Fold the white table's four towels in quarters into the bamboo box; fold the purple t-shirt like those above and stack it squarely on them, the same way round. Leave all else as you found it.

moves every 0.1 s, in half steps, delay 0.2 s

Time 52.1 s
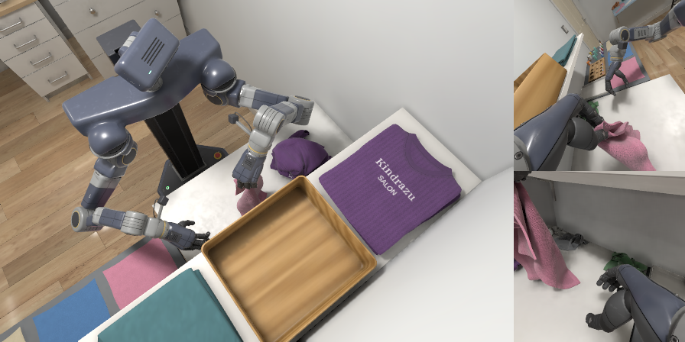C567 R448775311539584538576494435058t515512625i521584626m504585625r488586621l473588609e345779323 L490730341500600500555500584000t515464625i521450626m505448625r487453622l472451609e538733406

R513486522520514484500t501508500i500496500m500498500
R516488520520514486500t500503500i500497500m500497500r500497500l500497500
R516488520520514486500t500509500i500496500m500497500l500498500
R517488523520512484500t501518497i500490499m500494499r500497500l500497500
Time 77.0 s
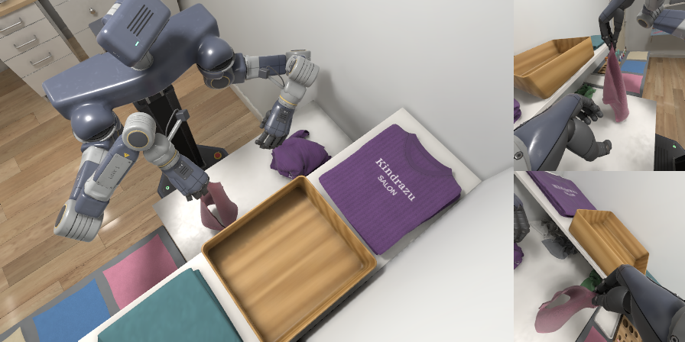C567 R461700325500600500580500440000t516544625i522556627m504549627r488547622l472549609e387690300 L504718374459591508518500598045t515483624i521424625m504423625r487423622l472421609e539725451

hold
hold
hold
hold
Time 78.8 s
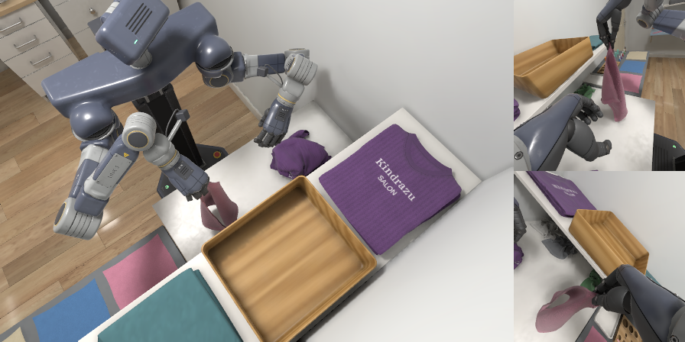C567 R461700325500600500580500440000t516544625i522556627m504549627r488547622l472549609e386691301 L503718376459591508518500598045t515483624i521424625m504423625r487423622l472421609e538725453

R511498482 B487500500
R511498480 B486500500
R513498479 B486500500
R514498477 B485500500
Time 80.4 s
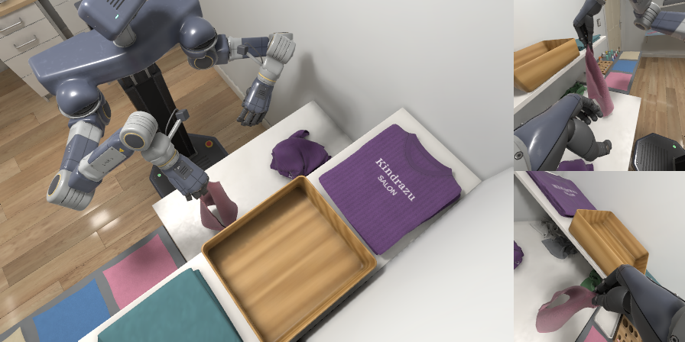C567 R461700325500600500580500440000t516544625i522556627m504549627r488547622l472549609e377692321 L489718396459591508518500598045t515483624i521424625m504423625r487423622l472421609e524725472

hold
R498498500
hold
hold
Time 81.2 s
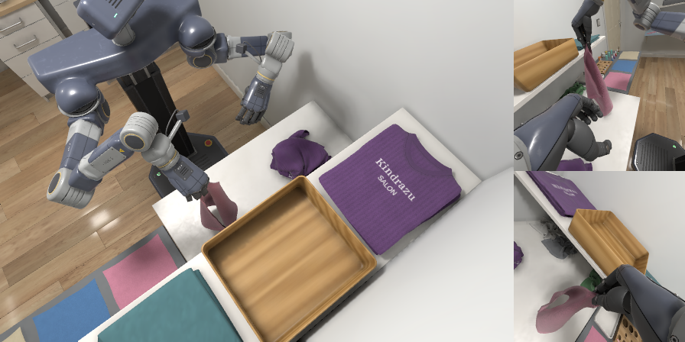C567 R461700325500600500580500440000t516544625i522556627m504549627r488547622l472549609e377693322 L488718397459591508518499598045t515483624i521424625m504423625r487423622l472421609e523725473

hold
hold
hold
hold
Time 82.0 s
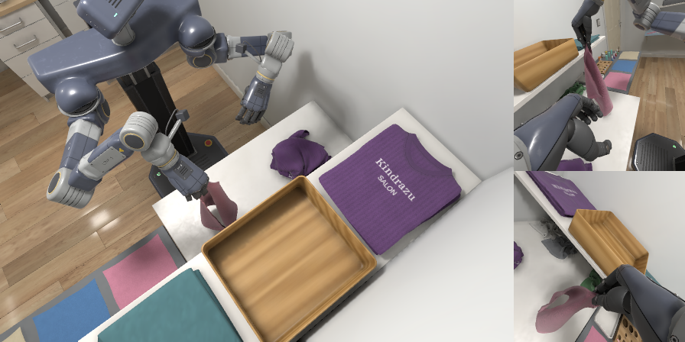C567 R461700325500600500580500440000t516544625i522556627m504549627r488547622l472549609e377692322 L488718397459591508518500598045t515483624i521424625m504423625r487423622l472421609e523725474

hold
hold
hold
hold
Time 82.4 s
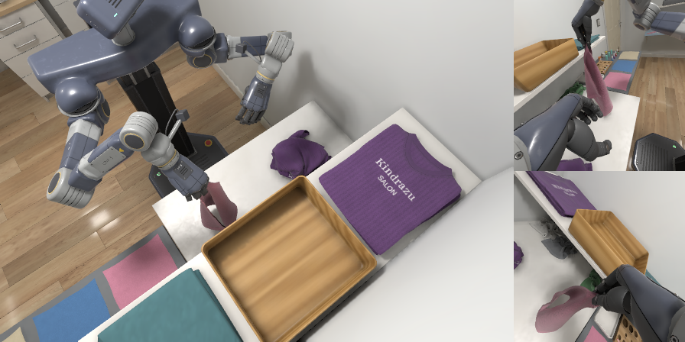C567 R461700325500600500580500440000t516544625i522556627m504549627r488547622l472549609e377692322 L488718397459591508518500598045t515483624i521424625m504423625r487423622l472421609e523725474

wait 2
L496500499500498500500
R496498499500502500500 L497502497500496502500
R494498499500504500500 L496504493497494503500
R494500499498504500500 L494506490495490505500
R495500497498504500500 L493508488497486505500
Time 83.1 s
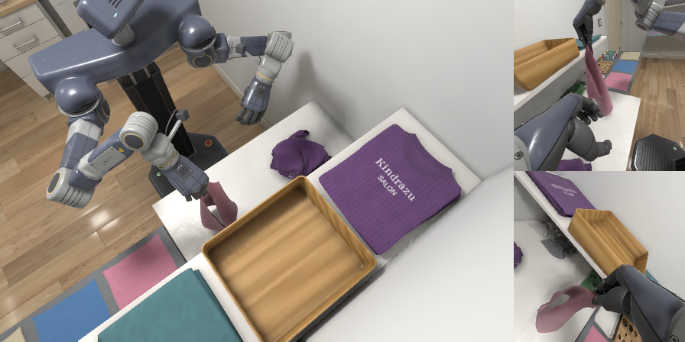C567 R460700324500600500579500439000t516544625i522556627m504549627r488547622l472549609e377692322 L488718396457590506515501599045t515483624i521424625m504423625r487423622l472421609e523726474

R493498496499506498500 L491508485496484507500
R493498496499508498500 L492510484494484507500
R493500496498508500500 L492512484494484507500
R493500496498506500500 L491510485494484507500
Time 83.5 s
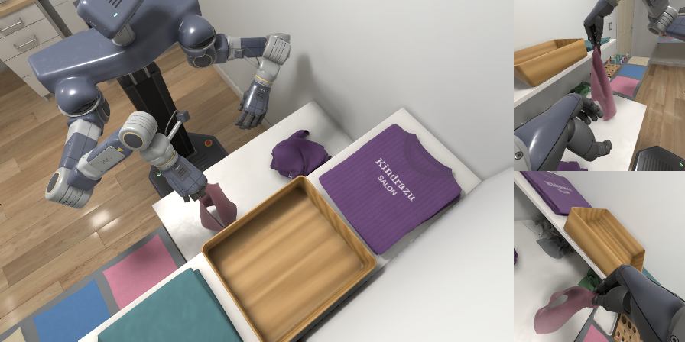C567 R460700323501600499576498435000t516544625i522556627m504549627r488547622l472549609e376692322 L486721392453588498504505600045t515483624i521424625m504423625r487423622l472421609e521730475

R493498496500506500500 L491510485494486507500
R493498496500506500500 L492510484494486507500
R493498494498506500500 L492510484496484507500
R493498494499508498500 L493510486496484507500e493512513
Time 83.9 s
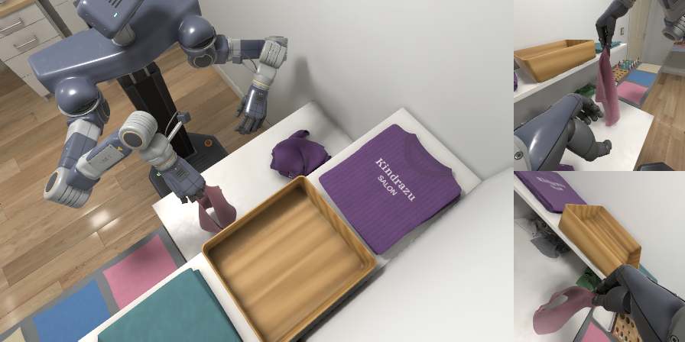C567 R459700322501600498573498432000t516544625i522556627m504549627r488547622l472549609e375692322 L485723388449585488492509599045t515483624i521424625m504423625r487423622l472421609e519735476

R493498496499508498500 L493510486494484507500e491512510
R492498498498506500500 L491510485494484507500
R494498499498506500500 L491510485494484507500
R495498497498506500500 L491510485495484505500
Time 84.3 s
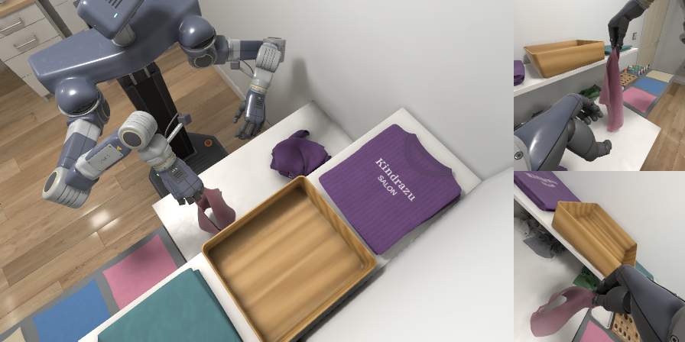C567 R458700321502600497570496428000t516544625i522556627m504549627r488547622l472549609e375692322 L484725384446582480481511597045t515483624i521424625m504423625r487423622l472421609e518737478

R493500496498506500500 L492510484497484505500
R493500496499506498500 L492510484496486507500
R495498497500506498500 L489510485494486507500
R495498497500508500500 L491510485494484507500
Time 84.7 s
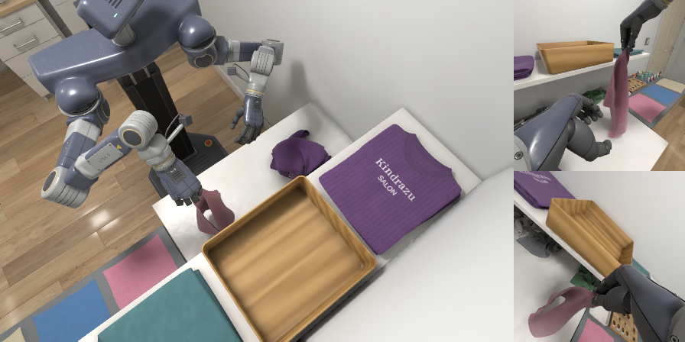C567 R457700320502600495566495425000t516544625i522556627m504549627r488547622l472549609e374691322 L483728380445578471469513594045t515483624i521424625m504423625r487423622l472421609e516741479

R493498496498508500500 L491510485494484507500
R493498496498506500500 L491510485494484507500
R493498496498506500500 L491510485494484507500
R493500496499506498500 L491510485496484507500
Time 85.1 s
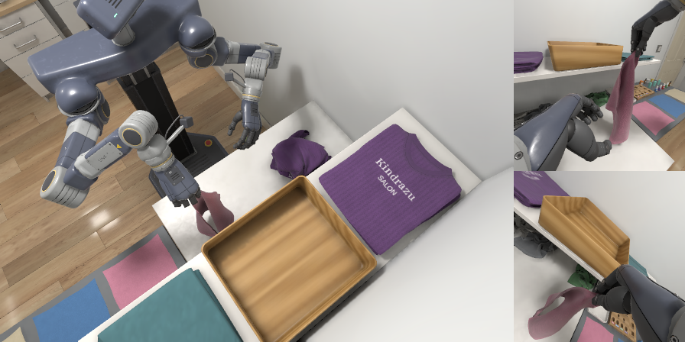C567 R456700319503600495562494422000t516544625i522556627m504549627r488547622l472549609e374691322 L481730375445573460455515588045t515483624i521424625m504423625r487423622l472421609e513747479

R493500496499506498500 L491510485496484507500e493510496
R495498497498508500500 L490510483494486507500e493514496
R495498497500508500500 L491512485494486507500
R495498497500506500500 L491512485496484507500
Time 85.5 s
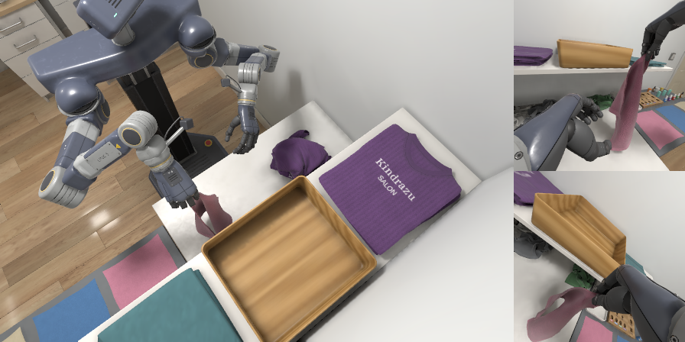C567 R455700317503600493558493419000t516544625i522556627m504549627r488547622l472549609e373690322 L480732371446568450444516582045t515483624i521424625m504423625r487423622l472421609e511750478

R493498496498506500500 L491510485497484505500
R493500496499506498500 L489510485495484505500
R493500496499508498500 L490510483494484507500
R493498496498508500500 L492510484494486507500
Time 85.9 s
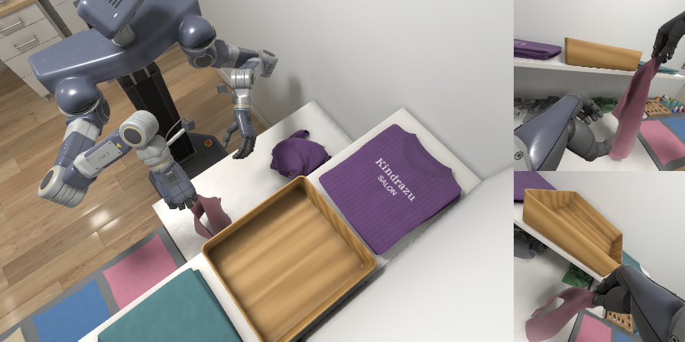C567 R455700316503600493554492416000t516544625i522556627m504549627r488547622l472549609e373690322 L478735368449565443436515575045t515483624i521424625m504423625r487423622l472421609e509754476

R494498499498506500500 L491510485494486507500
R494498499498506500500 L491510485496484507500e484524480
R495498497498506500500 L491510485496484507500e483522477
R495498495499506498500 L489512485494484507500e477528478
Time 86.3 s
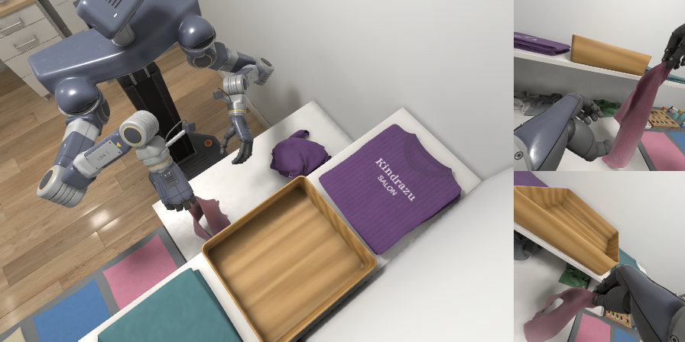C567 R454700315504600491550491414000t516544625i522556627m504549627r488547622l472549609e373690323 L477737364453559434426514566045t515483624i521424625m504423625r487423622l472421609e505760472

R495500497500508498500 L489512485494484507500e475530475
R493500496500508500500e498494501 L492510484496484507500e474528473
R495498497498506500500e496492501 L492510484496484507500e471526474
R494498499498506500500 L489510485495486505500e469526476
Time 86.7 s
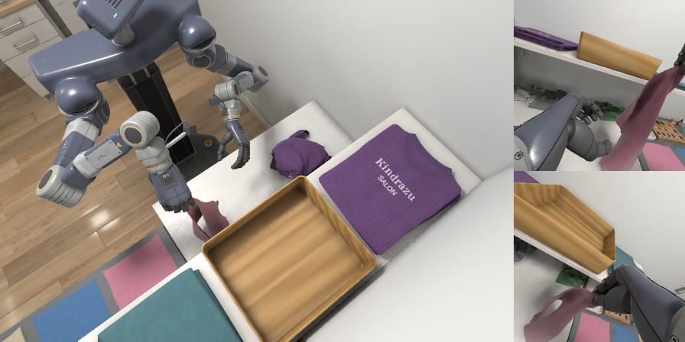C567 R453700314504599491544490411000t516544625i522556627m504549627r488547622l472549609e372689323 L475740359459553426417512555045t515483624i521424625m504423625r487423622l472421609e499768466

R494498499498506500500 L491510485495486505500e468526478
R495498497499506498500 L491512485496484507500e468524478
R495498497499506498500e507510498 L491510485494484507500e468522478
R495500497498508500500 L490510483494484507500e468520478
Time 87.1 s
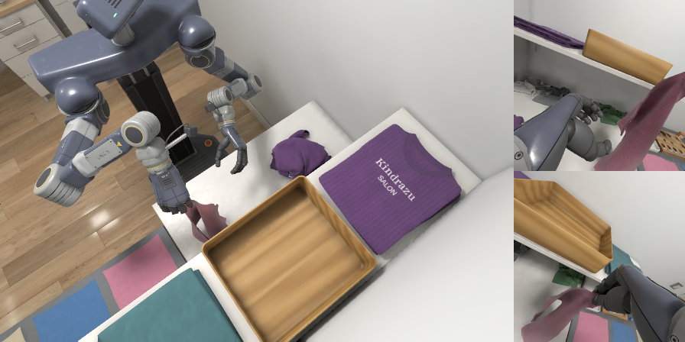C567 R452700313504599489541489409000t516545625i522556627m504549627r488547622l472549609e372688323 L474742355464549421412510546045t515483624i521424625m504423625r487423622l472421609e494772462

R495498497498508500500 L490512483496484507500e470518478
R495498497498506500500 L491510485494484507500e472516479
R494498499498506500500 L491510485494484507500e474514481
R494498499498508500500 L491510485496486507500e476510480
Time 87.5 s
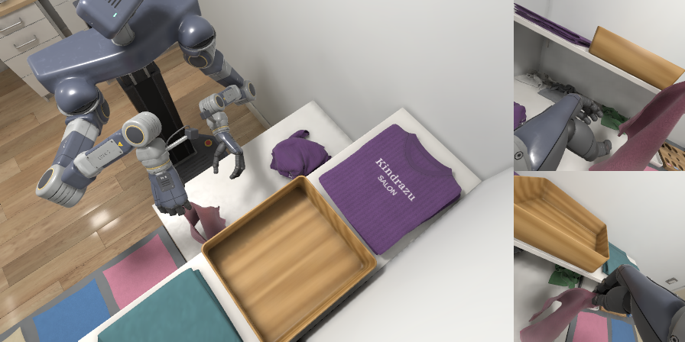C567 R451700311504599488536487407000t516545625i522555627m504549627r488547622l472549609e373689323 L473744351472544415406506534045t515483624i521424625m504423625r487423622l472421609e487777457

R495498497500506500500 L491510485496486507500e479508478
R495500497500506498500 L491510485494486507500e484506480
R496498499499506498500 L493510488495488505500
R496498501 L494504492497492503500
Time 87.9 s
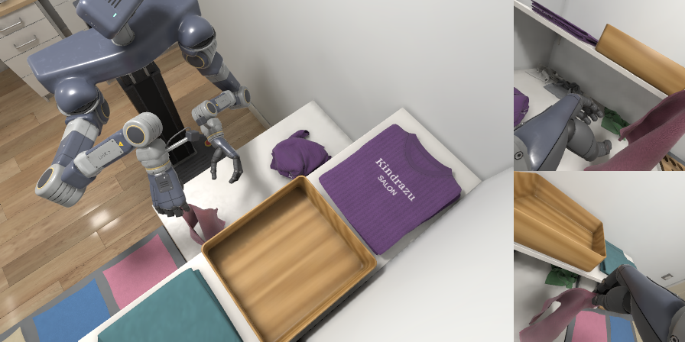C567 R450700310504599487531487406000t516545625i522555627m504549627r488547622l472549609e372689323 L471747347480539410402502522045t515483624i521424625m504423625r487423622l472421609e480780451

R498498501 L497502497500496502500
R500498502500502500500
L500500502498498500500
hold
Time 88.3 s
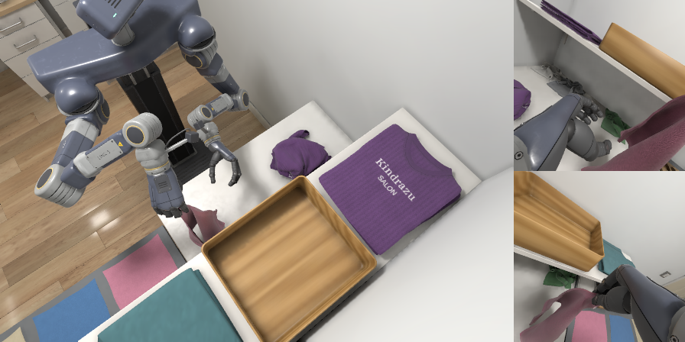C567 R450700310504599487529486405000t516545625i522555627m504549627r488547622l472549609e372688323 L471748345483538409402500518045t515483624i521424625m504423625r487423622l472421609e480780449

L498498501500500500500
hold
hold
hold
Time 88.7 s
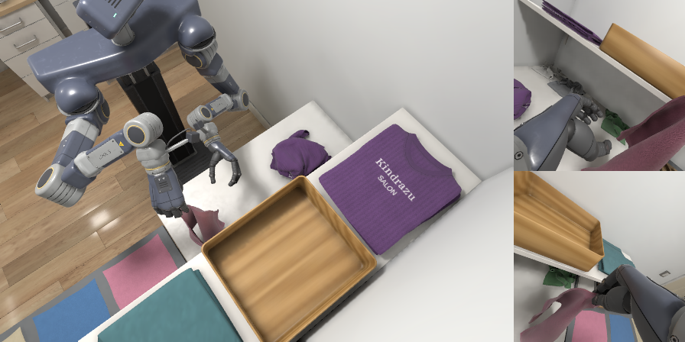C567 R450700310504599487529486405000t516545625i522555627m504549627r488547622l472549609e373688323 L470747345484537409402500517045t515483624i521424625m504423625r487423622l472421609e479780449

hold
hold
hold
hold
hold
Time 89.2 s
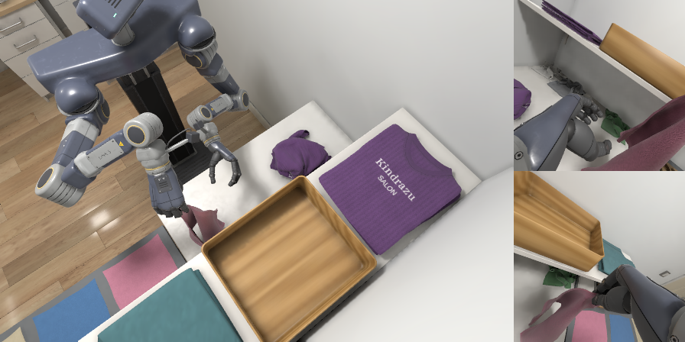C567 R450700310504599487529486405000t516545625i522555627m504549627r488547622l472549609e373688323 L471747345484537409402500517045t515483624i521424625m504423625r487423622l472421609e479780449

hold
hold
hold
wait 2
L496500499
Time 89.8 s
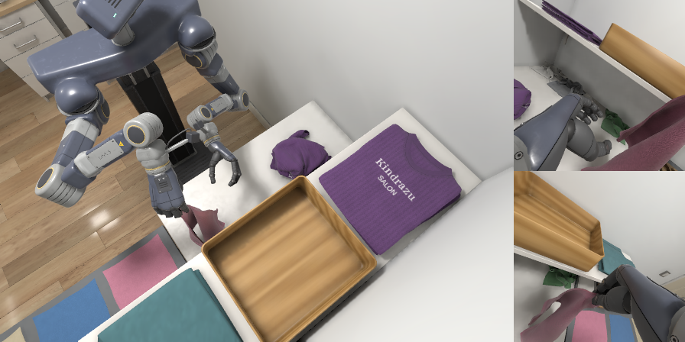C567 R450700310504599487529486405000t516545625i522555627m504549627r488547622l472549609e373688323 L471747345484537409402500517045t515483624i521424625m504423625r487423622l472421609e479780449

L489502493500498500500t500499500m500501500l500501500
L483504484500496500500
L478504474502494500500r500501500
L475506467502492500500t501494500i500503500m500501500
L476508463500492500500t500499500i500502500m500502500r500502500l500501500
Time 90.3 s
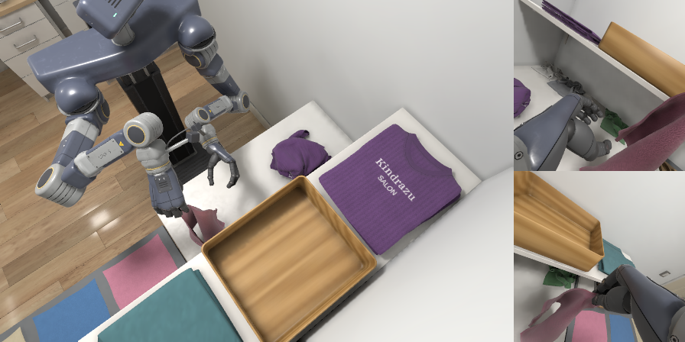C567 R450700310504599487529486405000t516545625i522555627m504549627r488547622l472549609e373688323 L468748342486537408401500515044t515482624i521424625m504424625r487423622l472421609e481778443

L480510462500490500500t501493499i500503500m500502500
L486510464500490500500t500501500i500499500m499500500l500502500e505480448
L492510467502494500500i500500501m500501500r500501500
L497512468502496500500t500502500i500499500r500501500
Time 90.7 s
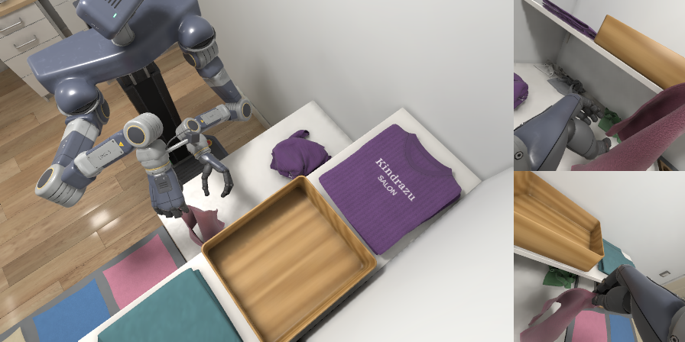C567 R450700310504599487529486405000t516545625i522555627m504549627r488547622l472549609e373688323 L464750333492538408400500508037t515478624i521426625m504426625r487425622l472422609e482775430

L502516466t500501500i500502500r500501500
L507516465r500502500l500501500
L512516468t500494500i500504500m500501500r500501500
L513514472t500500501i500501500m499500500
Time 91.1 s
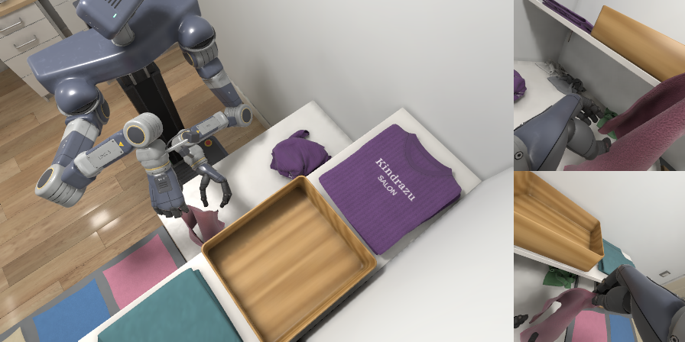C567 R450700310504599487529486405000t516545625i522555627m504549627r488547622l472549609e373688323 L464754325495539408400500505038t515480624i521426625m504426625r487426622l472424609e482772425

L509510482t500492499i500504500m500503500
L504506491t500502500i500499500m500501500
hold
L501498502
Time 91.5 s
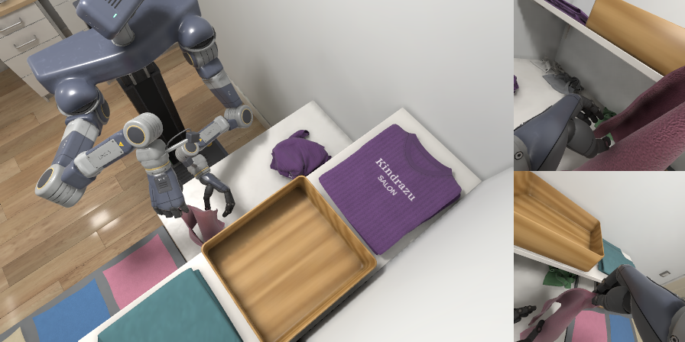C567 R450700310504599487529486405000t516545625i522555627m504549627r488547622l472549609e373688323 L466757319495539408400500506031t515475624i521430625m504428625r487427622l472424609e482772424

L501498502
hold
hold
hold
hold
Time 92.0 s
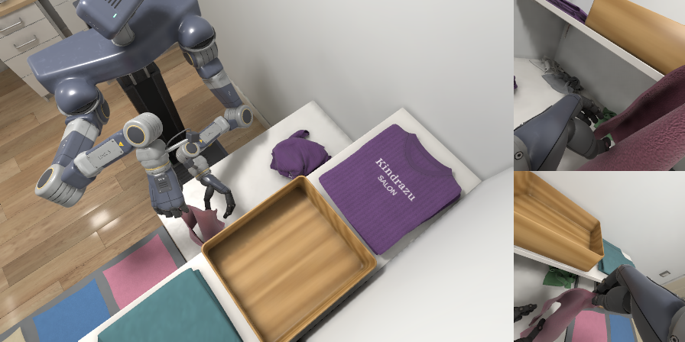C567 R450700310504599487529486405000t516545625i522555627m504549627r488547622l472549609e373688323 L467757319495539408400500506035t515478624i521428625m504428625r487427622l472424609e482772424

L501498504
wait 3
Lt500495500i500505500m500505500r500505500l500505500
hold
Li500505500m500505500r500505500l501505500
Lt500496500i500505500m500505500r500505500l501505500
